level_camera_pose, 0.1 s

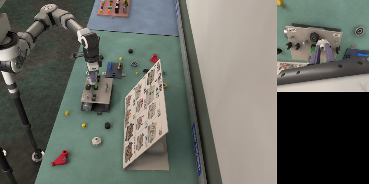R -169 912 1035, 0 100 0, -31 0 95, 16. Base. Camera 1016, 5 69 72, 100 -7 0
R458728509500600500469500595016 B500500500

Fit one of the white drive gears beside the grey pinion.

R458729509500600500469500595010
